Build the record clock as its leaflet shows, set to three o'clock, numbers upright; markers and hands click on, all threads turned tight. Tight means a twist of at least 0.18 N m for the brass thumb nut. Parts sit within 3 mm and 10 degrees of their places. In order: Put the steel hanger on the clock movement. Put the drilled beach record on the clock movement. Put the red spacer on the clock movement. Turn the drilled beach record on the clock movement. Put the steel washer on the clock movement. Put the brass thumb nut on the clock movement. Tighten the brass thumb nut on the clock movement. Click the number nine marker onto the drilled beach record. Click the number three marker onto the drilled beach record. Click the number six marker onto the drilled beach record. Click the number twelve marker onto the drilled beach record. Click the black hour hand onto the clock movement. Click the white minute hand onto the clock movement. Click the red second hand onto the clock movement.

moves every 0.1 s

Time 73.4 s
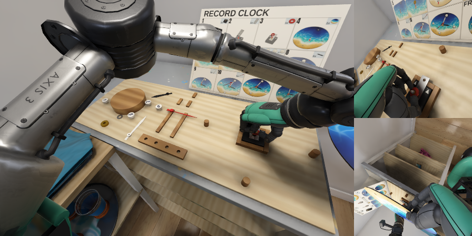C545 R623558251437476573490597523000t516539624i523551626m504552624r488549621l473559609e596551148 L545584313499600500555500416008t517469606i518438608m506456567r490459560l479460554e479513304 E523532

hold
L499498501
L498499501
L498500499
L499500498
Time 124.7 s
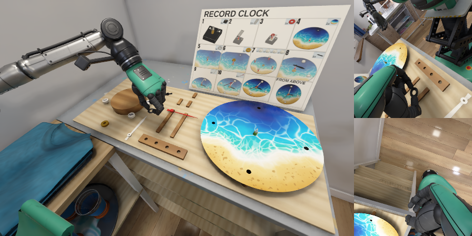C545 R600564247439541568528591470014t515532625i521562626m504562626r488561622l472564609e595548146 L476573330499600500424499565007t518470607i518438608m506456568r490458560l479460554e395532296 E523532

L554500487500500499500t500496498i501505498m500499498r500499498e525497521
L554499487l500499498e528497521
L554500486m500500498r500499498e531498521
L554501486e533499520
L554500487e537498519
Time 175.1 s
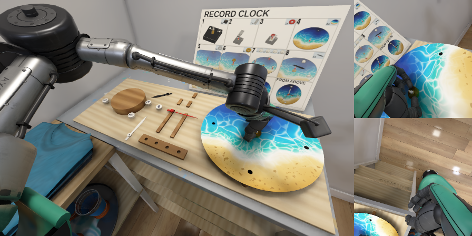C545 R600564248439541568528591470014t515532625i521562626m504562626r488561622l472564609e595548146 L546585313499600500417499444012t517472606i517435608m507455563r490458556l478458551e446517314 E523532

L501500499500546499500e479509501
L501500499500541499500
L501500499500539499500
L502500499501539499500e501529504
L502500499501539499500e507541504
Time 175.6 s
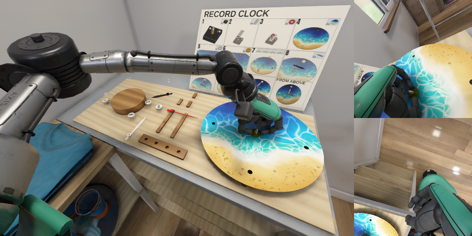C545 R600564248439541568528591470014t515532625i521562626m504562626r488561622l472564609e595548146 L546586313500600500402500517012t517472607i517436608m507455563r490458556l478458551e440526316 E523532

L501501499500544500500
L501501499500550500500
L502501498501552500500
L502501498501553500500
L501501498500554500500e554501491
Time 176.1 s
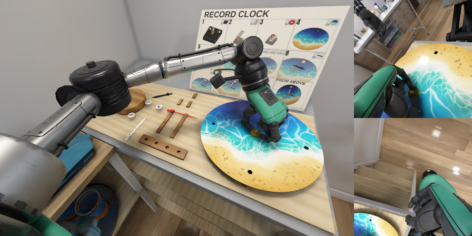C545 R600565248439541568528591470014t515532625i521562626m504562626r488561622l472564609e595548146 L547586313501600500456500590012t518472607i517436608m507455563r490458556l478458551e457540315 E523532

L500501498500554501500e555492487
L500501498501553501500
L499500499501553501500
L499500499501553501500e546490477
L499501498502553501500e539477477
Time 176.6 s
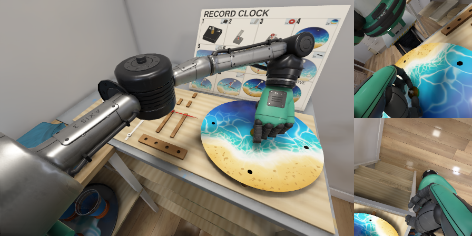C545 R600564248439541568528591470014t515532625i521562626m504562626r488561622l472564609e595548146 L546585312502600499551500586012t519472606i518436608m507455563r490458556l478458551e483536306 E523532

L499500499502545502500e528473479
L499500499502533502500e519478485
L499500500501519501500
L499500500501508501500
hold
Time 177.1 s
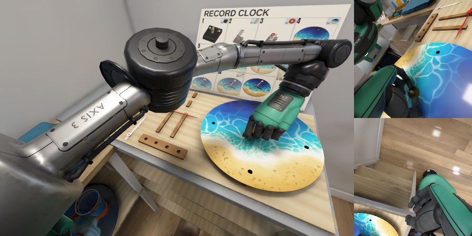C545 R600564247439541568528591470014t515532625i521562626m504562626r488561622l472564609e595548146 L546585312501600499582500557012t519472607i518436608m507455563r490458556l478458551e491527300 E523532

hold
Lt498496499i501506498r500499500
Lt500499500i500501500r500499500
Lt500501500i500499500r500501500
Lt500502500i500498500r500501500
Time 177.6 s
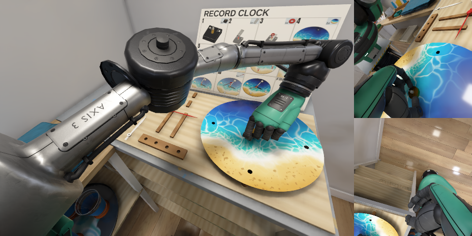C545 R600564248439541568528591470014t515532625i521562626m504562626r488561622l472564609e595548146 L546585312501600499582500557013t519473607i517435608m507455563r490458556l478458551e491527300 E523532

Lt500503500i500498500
Lt500503501i500497500
Lt499505500i499495500m500501503r500501502l500501502
Lt498503499m500501506r500501506l500501503
Lt498501499m500500506l501503504
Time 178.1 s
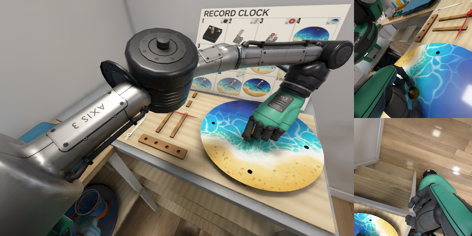C545 R600564247439541568528591470014t515532625i521562626m504562626r488561622l472564609e595548146 L546585312500600500582500557020t518478606i517429608m507456567r491460560l478459553e491527300 E523532

Lm500500506l501501505
Lm500501505r500500502
Li500500499m500501504r500500502l500500503
L500500500500496500500
L500500500500485500500r499500502l500500502
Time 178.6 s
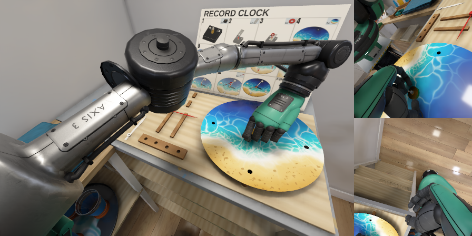C545 R600564248439541568528591470014t515532625i521562626m504562626r488561622l472564609e595548146 L546585312500600500581500559020t517478606i517429607m507457574r491459564l479461558e491527300 E523532

L500500500500473500500r499500502e488513510
L500499501500460500500
L500500501499451500500r500500501
L501500501499447500500e459503522
L501500500499447499500
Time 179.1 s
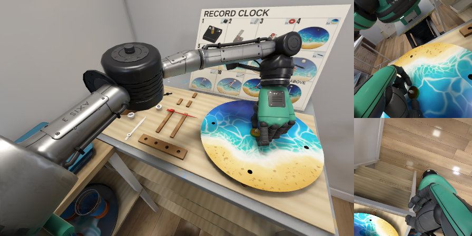C545 R600564248439541568528591470014t515532625i521562626m504562626r488561622l472564609e595548146 L546586312499600501508499600020t517478606i517429607m507457574r490460566l478461559e478532309 E523532

L500499500500447499500e447497520
L500499501499447499500
L499499501499447499500e447490510
L499499501500447499500
L499499501500448499500e458476500
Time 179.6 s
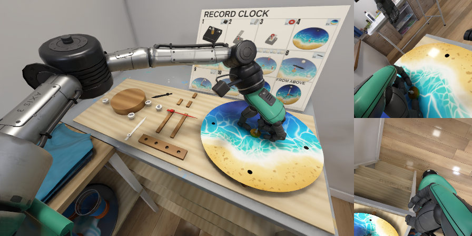C545 R600564248439541568528591470014t515532625i521562626m504562626r488561622l472564609e595548146 L546586313499600500420499560020t517478606i517429607m507457574r490460566l478461559e451528316 E523532

L498499500500451498500
L498499499500457498500e482461492
L499500499500463499500
L499499500500466500500
L499500499500468500500
